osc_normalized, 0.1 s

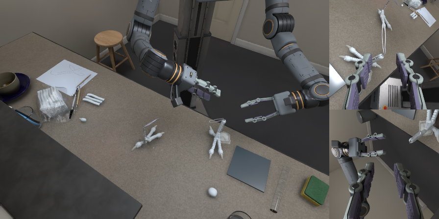R 508 -150 1062, 18 82 -55, -44 -43 -79, 36. L 548 7 970, -23 -83 -51, -87 -5 49, 44. Camera 911 -409 1535, -61 15 -78, 21 98 2

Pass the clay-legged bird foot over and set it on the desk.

[0.000, 0.000, 0.000, 0.000, 0.000, 0.000, 0.32, -0.001, 0.005, 0.000, 0.000, 0.000, 0.000, 0.18]
